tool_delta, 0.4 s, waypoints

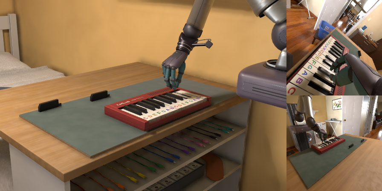R 139 406 1328, 0 100 0, -69 0 -72, 9, tips 15 35 124, 24 59 126, 7 60 125, -9 40 62, -21 39 56. Base. Camera 496, 1 32 95, 100 -3 0

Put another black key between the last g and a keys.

R500501493500500500513t500494500i501506500m499505501r499500504l500500503 B500500500
